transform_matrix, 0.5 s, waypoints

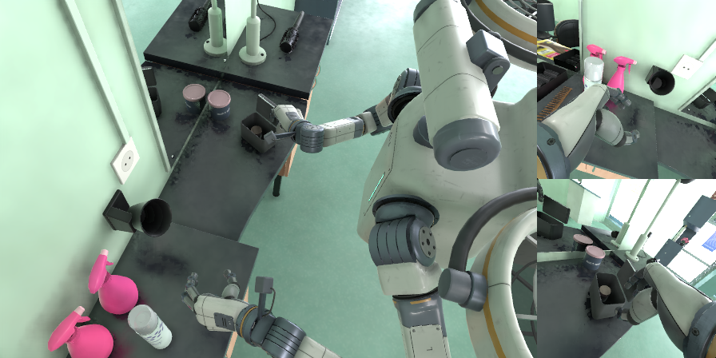R 376 -251 116, 34 -22 -91, 44 -82 36, 25, tips 15 19 124, 15 75 126, 7 43 74, -10 40 66, -21 39 60. L 373 262 205, 40 -70 -59, -87 -49 0, 52, tips 15 -13 124, 24 -80 126, 6 -81 126, -10 -41 66, -21 -39 59. Camera 228 479 973, 11 -54 -84, -96 -28 5
right matrix: 0.831 0.439 0.341 0.376 0.524 -0.823 -0.218 -0.251 0.185 0.361 -0.914 0.116; gripper: 0.025; thumb: 0.015 0.019 0.124; index: 0.015 0.075 0.126; middle: 0.007 0.043 0.074; ring: -0.010 0.040 0.066; little: -0.021 0.039 0.060
left matrix: 0.288 -0.871 0.399 0.373 -0.514 -0.492 -0.703 0.262 0.808 -0.002 -0.589 0.205; gripper: 0.052; thumb: 0.015 -0.013 0.124; index: 0.024 -0.080 0.126; middle: 0.006 -0.081 0.126; ring: -0.010 -0.041 0.066; little: -0.021 -0.039 0.059

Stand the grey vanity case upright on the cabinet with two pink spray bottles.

right matrix: 0.857 0.133 0.499 0.350 0.280 -0.932 -0.231 -0.241 0.434 0.337 -0.835 0.109; thumb: 0.014 0.018 0.124; middle: 0.007 0.044 0.073
left matrix: 0.288 -0.871 0.398 0.373 -0.514 -0.491 -0.704 0.262 0.808 -0.002 -0.589 0.205; gripper: 0.053; index: 0.024 -0.081 0.125; little: -0.021 -0.039 0.060
